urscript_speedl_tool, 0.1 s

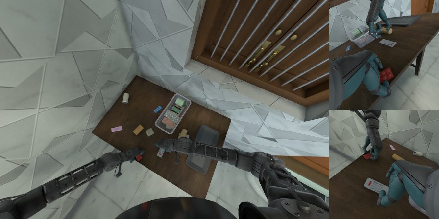R -10 801 23, -7 98 -20, -90 3 43, 27, tips 16 17 107, 16 76 107, 6 43 74, -10 40 66. L -186 844 -29, 12 97 -18, -78 -2 -62, 26, tips 16 -18 106, 17 -75 108, 6 -43 75, -10 -40 66. Base. Head -6 69. Camera 1605, 0 93 36, 100 0 0

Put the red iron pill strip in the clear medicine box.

speedl(in_tool([0.000, 0.000, 0.000, 0.00, 0.00, 0.00]), a=5) # right
rq_move(182) # right
set_thumb([0.000, 0.000, 0.000]) # right
set_index([0.000, 0.000, 0.000]) # right
set_middle([0.000, 0.000, 0.000]) # right
set_ring([0.000, 0.000, 0.000]) # right
speedl(in_tool([-0.011, 0.000, 0.006, 0.00, 0.00, 0.00]), a=5) # left
rq_move(201) # left
set_thumb([0.000, 0.000, 0.000]) # left
set_index([-0.008, 0.011, 0.000]) # left
set_middle([0.000, 0.000, 0.000]) # left
set_ring([0.000, 0.000, 0.000]) # left
set_base([0.000, 0.000, 0.00])
set_head([0.00, 0.00])
